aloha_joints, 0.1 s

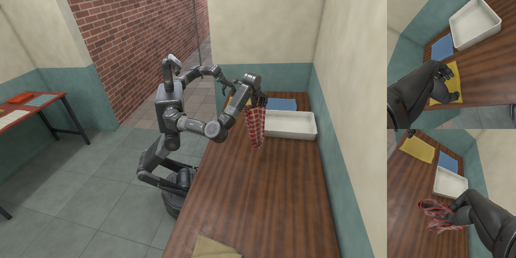R joints 100 46 -55 82 94 -99 -8, 517 -254 345, -8 -8 -99, 68 73 -11, 0, tips 19 35 126, 22 51 126, 2 46 125, -12 44 119, -27 49 109. L joints 92 61 -70 125 71 -89 55, 439 229 203, -8 4 -100, -99 9 8, 43, tips 15 -18 124, 21 -76 126, 4 -76 126, -13 -76 122, -28 -78 109. Torso joints 251. Base. Camera 214 -1276 986, -5 81 -58, 99 -3 -13
[1.602, 1.063, -1.227, 2.177, 1.233, -1.551, 0.967, 0.45, 0.015, -0.018, 0.124, 0.021, -0.076, 0.126, 0.004, -0.076, 0.126, -0.013, -0.076, 0.122, -0.028, -0.078, 0.109, 1.741, 0.807, -0.958, 1.432, 1.639, -1.720, -0.145, 0.00, 0.019, 0.035, 0.126, 0.022, 0.051, 0.126, 0.002, 0.046, 0.125, -0.012, 0.044, 0.119, -0.027, 0.049, 0.109, 0.251, 0.000, 0.000, 0.000]

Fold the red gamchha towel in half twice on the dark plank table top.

[1.601, 1.063, -1.227, 2.177, 1.232, -1.551, 0.967, 0.45, 0.015, -0.018, 0.124, 0.021, -0.076, 0.125, 0.004, -0.075, 0.126, -0.013, -0.076, 0.122, -0.028, -0.077, 0.109, 1.727, 0.855, -0.949, 1.389, 1.694, -1.742, -0.307, 0.00, 0.020, 0.076, 0.106, 0.019, 0.029, 0.115, 0.005, 0.037, 0.119, -0.011, 0.043, 0.119, -0.027, 0.050, 0.109, 0.251, 0.000, 0.000, 0.000]
